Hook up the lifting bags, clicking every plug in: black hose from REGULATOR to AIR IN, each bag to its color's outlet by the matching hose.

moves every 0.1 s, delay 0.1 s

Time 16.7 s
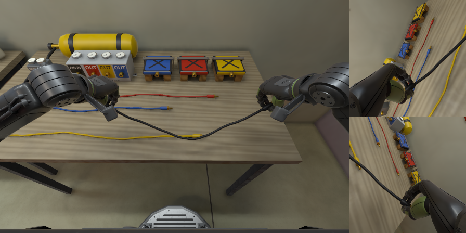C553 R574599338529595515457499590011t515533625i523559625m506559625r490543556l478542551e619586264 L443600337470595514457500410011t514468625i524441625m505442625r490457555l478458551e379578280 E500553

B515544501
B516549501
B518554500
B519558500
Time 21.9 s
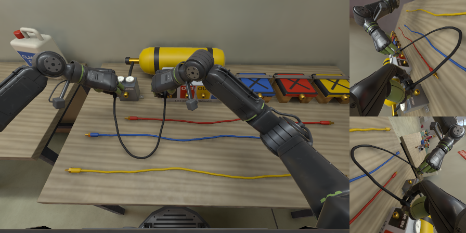C553 R489611363501589546400500501011t515533625i524559625m506559625r490543556l478542551e571594304 L440612363500589545400500500011t514468625i524441625m507441626r490457555l478458551e382579280 E500553

L502497498
hold
hold
hold
R503511502492500500500 L503511502493500501500
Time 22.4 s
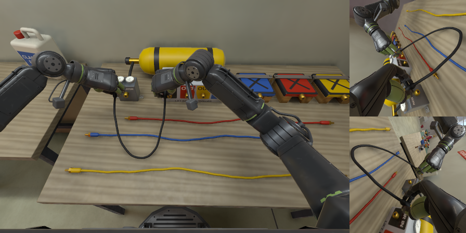C553 R489611363501589546400500501011t515533625i524559625m506559625r490543556l478542551e571594304 L440612363500589545400500500011t514468625i524441625m507441626r490457555l478458551e382579280 E500553

R504524506485500500500 L505523505485500501500
R504530509482500500500 L506528507481500500500
R504530509481500500500 L505528508481500500500
R504528507481500500500 L504526506482500501500
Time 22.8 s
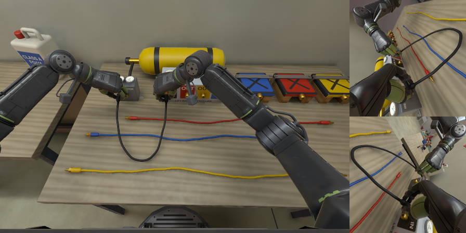C553 R490620365501596529400501500011t515533625i524559625m506559625r490543556l478542551e567593305 L441621364500596528400500500011t514468625i524441625m507441626r490457555l478458551e388581287 E500553

R504524506482500500500 L504522504483500501500
R503513503489500500500 L503512502490500501500
R502503499 L502503500497500500500
L501498498
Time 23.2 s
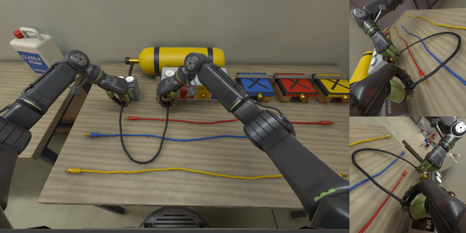C553 R491631366500600504400500500011t515533625i524559625m506559625r490543556l478542551e559591307 L442631366500600505400500501011t514468625i524441625m507441626r490457555l478458551e399582295 E500553

hold
R501499499
hold
hold
